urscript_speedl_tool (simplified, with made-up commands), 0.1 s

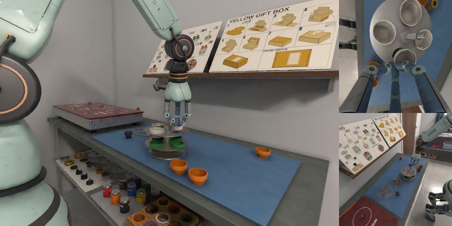R 30 138 629, 2 97 24, 90 -12 42, 1, tips 0 -8 146, 8 5 147, -7 4 146. Base. Camera 291, 0 17 99, 100 -2 0

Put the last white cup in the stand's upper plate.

speedl(in_tool([-0.004, -0.001, 0.011, 0.02, 0.06, 0.01]), a=5)
rq_move(255)
set_thumb([0.000, 0.000, 0.000])
set_index([0.000, 0.000, 0.000])
set_middle([0.000, 0.000, 0.000])
set_base([0.000, 0.000, 0.00])
